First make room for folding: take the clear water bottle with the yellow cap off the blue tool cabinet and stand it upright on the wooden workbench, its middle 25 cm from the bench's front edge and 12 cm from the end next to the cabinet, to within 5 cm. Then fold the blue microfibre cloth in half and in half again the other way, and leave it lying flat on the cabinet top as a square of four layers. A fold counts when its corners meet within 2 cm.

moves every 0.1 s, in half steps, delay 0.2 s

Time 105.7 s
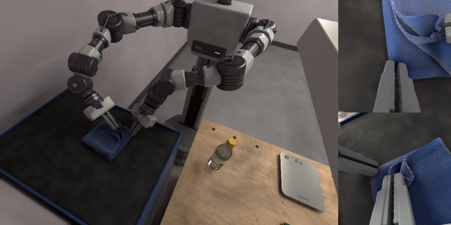C549 R458644341559567455439501421003e444573431 L469655343450578462431491572004e563576363

L471468506510500516500
L469476508510500516500
L481488505507500511500
hold
L502498501
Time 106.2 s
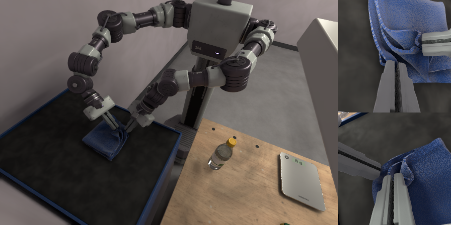C549 R458644341559567455439500421003e444573431 L462650344441575469433477571004e564575362

hold
hold
L518504499497500495500
L532514497491500488500
L538522496488500485500
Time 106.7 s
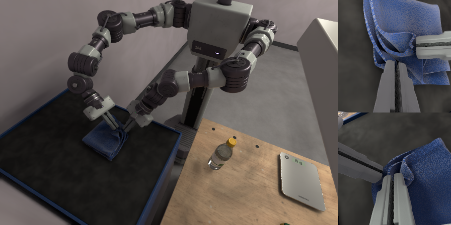C549 R458644341559567455439501420003e444573431 L462650344441575469433476570004e564575362

L535524499488500485500
L527522501490500484500
L518516499490500484508
L512506499493500489500
L512500497497500495519
